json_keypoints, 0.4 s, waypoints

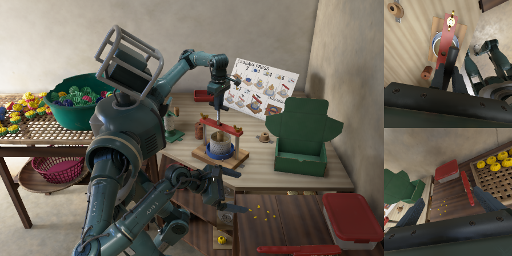R 465 -261 293, 82 33 -48, 21 -94 -28, 110. L 343 272 290, 0 1 -100, -49 -87 -1, 18. Base. Camera 482 -1002 986, -17 83 -53, 98 18 -4
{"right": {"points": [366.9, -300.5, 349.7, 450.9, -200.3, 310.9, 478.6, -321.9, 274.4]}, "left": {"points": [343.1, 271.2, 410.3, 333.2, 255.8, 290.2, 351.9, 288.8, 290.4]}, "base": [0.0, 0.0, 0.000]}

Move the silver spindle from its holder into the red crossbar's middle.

{"right": {"points": [366.8, -300.9, 349.2, 450.9, -200.6, 310.3, 478.6, -322.3, 273.9]}, "left": {"points": [345.2, 274.2, 408.1, 339.5, 266.0, 288.1, 349.5, 283.7, 288.1]}, "base": [-0.1, 0.3, -0.001]}
